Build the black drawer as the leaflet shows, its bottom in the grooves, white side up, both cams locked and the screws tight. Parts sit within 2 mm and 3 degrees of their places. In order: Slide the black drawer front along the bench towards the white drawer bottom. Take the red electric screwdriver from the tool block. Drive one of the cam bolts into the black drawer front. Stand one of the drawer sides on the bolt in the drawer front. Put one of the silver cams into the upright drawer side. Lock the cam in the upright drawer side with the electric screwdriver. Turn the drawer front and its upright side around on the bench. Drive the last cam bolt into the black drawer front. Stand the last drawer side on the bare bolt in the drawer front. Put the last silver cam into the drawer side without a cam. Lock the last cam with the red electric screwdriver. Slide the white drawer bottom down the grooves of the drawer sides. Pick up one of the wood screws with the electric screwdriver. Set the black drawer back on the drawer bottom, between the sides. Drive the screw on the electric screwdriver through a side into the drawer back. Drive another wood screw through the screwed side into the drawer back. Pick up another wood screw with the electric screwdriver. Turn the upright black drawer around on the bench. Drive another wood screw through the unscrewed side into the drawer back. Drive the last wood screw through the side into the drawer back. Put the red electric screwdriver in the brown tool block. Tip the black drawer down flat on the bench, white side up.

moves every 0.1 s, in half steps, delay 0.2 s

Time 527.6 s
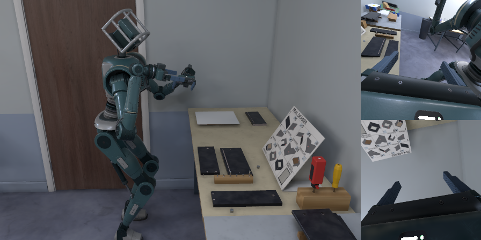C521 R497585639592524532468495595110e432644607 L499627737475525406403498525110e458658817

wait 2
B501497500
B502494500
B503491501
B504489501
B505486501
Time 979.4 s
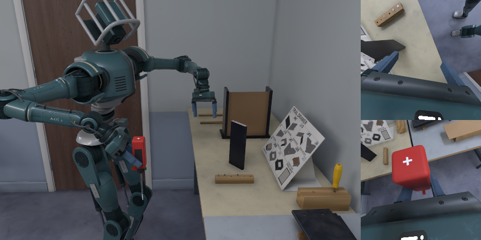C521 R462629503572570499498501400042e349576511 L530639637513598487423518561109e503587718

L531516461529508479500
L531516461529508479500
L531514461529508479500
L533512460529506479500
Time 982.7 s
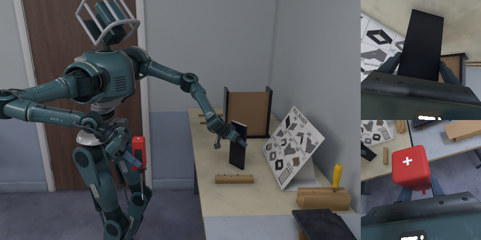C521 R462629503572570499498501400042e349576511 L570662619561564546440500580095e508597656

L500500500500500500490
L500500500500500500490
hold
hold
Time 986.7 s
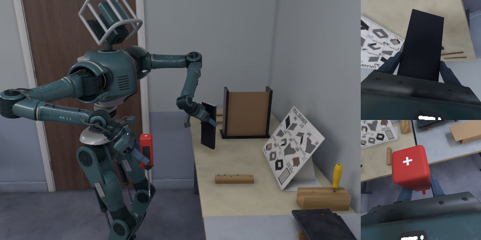C521 R471629512572570503503501400042e358577515 L535644645559564549436500577095e515574684

B502533531
B502535533
B502537535
B501537536
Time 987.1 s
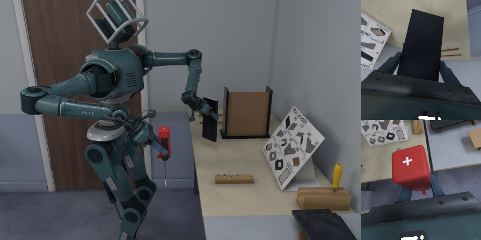C521 R487629531571570509512501401042e374577524 L539644670554564554430500571095e515574706

B501538536
B502537535
B502536534
B502535533
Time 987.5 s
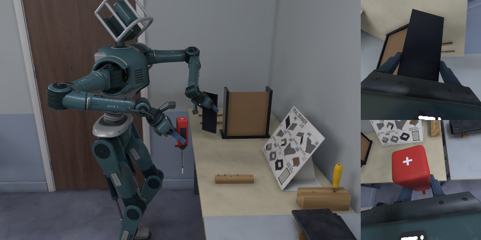C521 R503629555570570517522501403042e391577536 L540644699548564559423500563095e512574732

B501532531
B501528527
B501525523
B502521519
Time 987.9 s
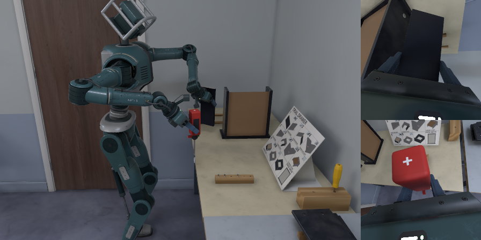C521 R515629578568570523531501405042e406577548 L539645724543564563417500556095e508574755

B501516516
B501511511
hold
hold
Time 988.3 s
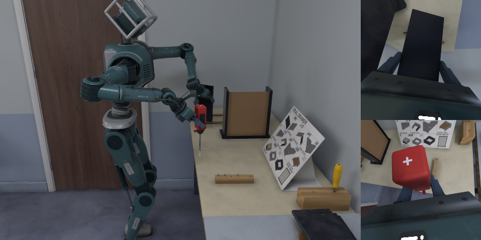C521 R520629590567570526536501407042e413577554 L537645737540564565414500552095e505574766

hold
hold
hold
hold
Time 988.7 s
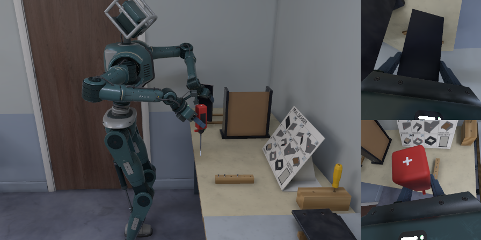C521 R520629589567570526536501407042e413577555 L537644736540564566414500552095e505574766

hold
hold
L487508482491500511500
L476516463479502522500
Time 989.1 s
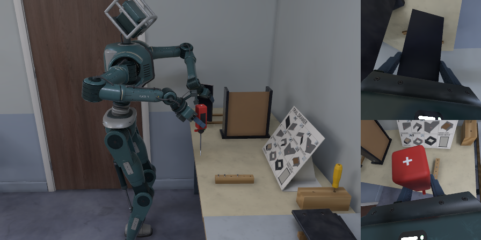C521 R520629590567570526536501407042e413577555 L537644737540564566414500552095e505574766

L469520453472502527500
L468518451472502527500
L470516450472502527500
L469512449471502525500
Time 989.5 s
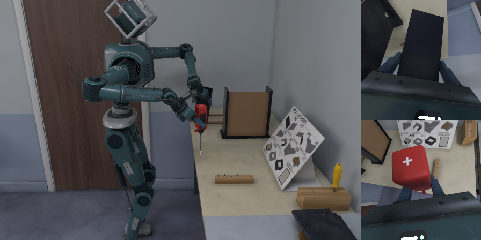C521 R520629590567570526536501407042e413577555 L531649728527581552416494553095e504576768

L469508446471500525500
L467504443470500524500
L469500439469500522500
L469496439471498521500
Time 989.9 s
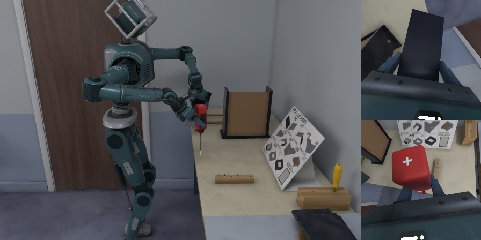C521 R520629590567570526536501407042e413577555 L525651716511594533418490556095e504580769

L472490436469496519500
L473488434467496519500
L476482431465496517500
L478478430465496517500
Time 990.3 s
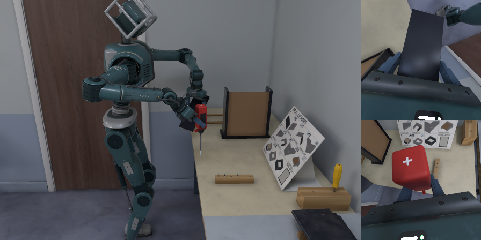C521 R520629590567570526536501407042e413577555 L518650702496599511418491557095e503584769

L479472429467494516500
L482470429466492514500
L486464429465492513500
L492460430465490513500
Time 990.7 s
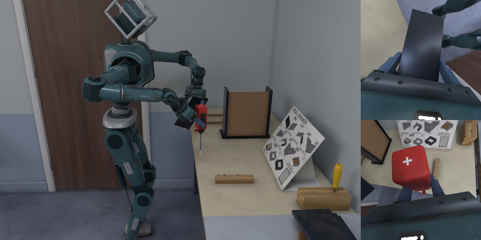C521 R520629590567570526536501407042e413577555 L514645687485598486417495555095e503588768

L496456429465488513500
L499454430464488511500
L503450432465486510500
L508446435467484509500
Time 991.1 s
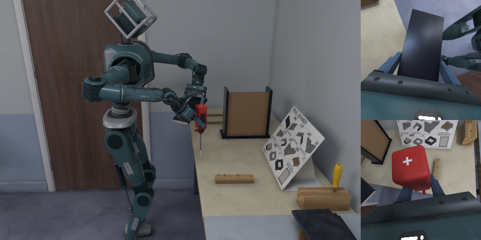C521 R520629590567570526536501407042e413577555 L513636672478589460413501549095e503592767

L515444438466484507500
L518442438466482507500
L524442444467480506500
L529440448469478505500
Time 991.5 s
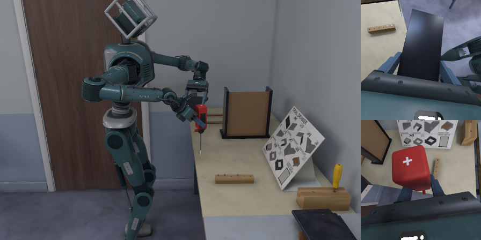C521 R520629590567570526536501407042e413577555 L515625658480575437408507538095e503595764

L533440453468478503500
L537438455468476503500
L543438460471474504500
L547440467473474504500
